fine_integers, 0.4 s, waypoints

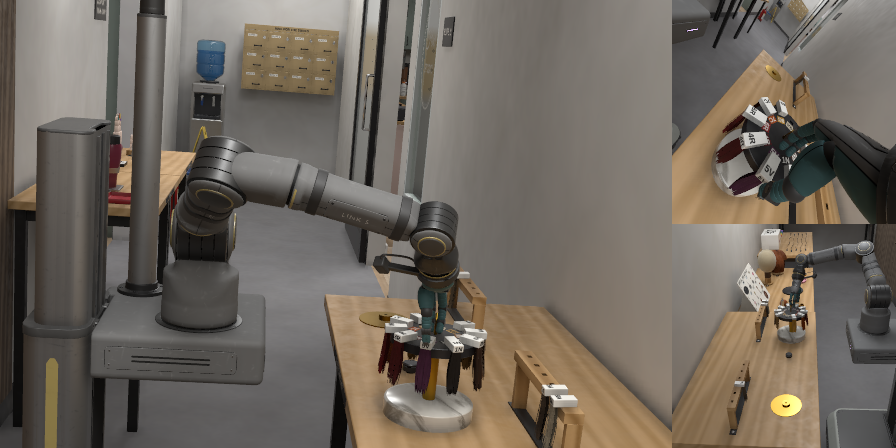R 432 -166 165, 3 1 -100, 36 93 2, 50, tips 12 8 105, 17 70 106, 3 70 105. Base. Camera 146 -1509 594, 9 98 -19, 99 -8 8
43201,-16608,16486,5744,30621,249,4954,1238,812,10463,1736,7014,10551,314,7037,10529,0,0,0

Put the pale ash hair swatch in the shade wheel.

50877,-21199,18486,11407,28958,577,4970,1244,812,10465,1731,7036,10551,318,7048,10527,-3,-13,0
